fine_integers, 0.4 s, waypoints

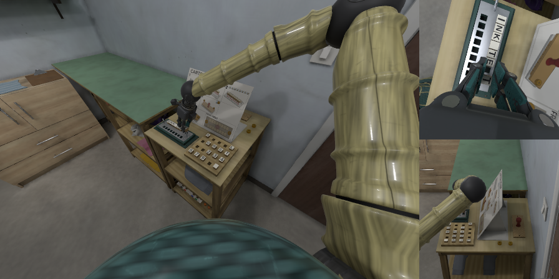R 732 85 78, 25 27 -93, 74 -68 0, 21. Head -5 46. Camera 132 -7 563, 70 -6 -71, -8 -100 0
73210,8510,7758,-26972,-11827,-5157,2105,-832,7946

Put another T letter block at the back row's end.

73190,8502,7241,-26974,-11827,-5211,1136,-828,7946
